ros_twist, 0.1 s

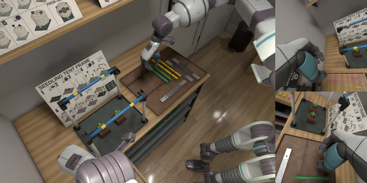R 490 -444 204, -26 -8 -96, 86 43 -27, 20, tips 21 37 153, 33 78 155, 9 78 155. L 698 200 437, 0 0 -100, -94 34 0, 36, tips 21 -30 154, 34 -86 155, 9 -86 154. Base. Camera 532 303 1003, 4 -57 -82, -100 -6 -1

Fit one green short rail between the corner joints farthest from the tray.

right_twist: {linear: {x: -0.068, y: -0.136, z: -0.167}, angular: {x: 0.00, y: -0.16, z: 0.69}}
right_gripper: {position: 0.020}
right_thumb: {thumb_x: 0.000, thumb_y: 0.000, thumb_z: 0.000}
right_index: {index_x: 0.000, index_y: 0.000, index_z: 0.000}
right_middle: {middle_x: 0.000, middle_y: 0.000, middle_z: 0.000}
left_twist: {linear: {x: 0.000, y: 0.000, z: 0.000}, angular: {x: 0.00, y: 0.00, z: 0.00}}
left_gripper: {position: 0.036}
left_thumb: {thumb_x: 0.000, thumb_y: 0.000, thumb_z: 0.000}
left_index: {index_x: 0.000, index_y: 0.000, index_z: 0.000}
left_middle: {middle_x: 0.000, middle_y: 0.000, middle_z: 0.000}
cmd_vel: {linear: {x: 0.000, y: 0.000}, angular: {z: 0.00}}
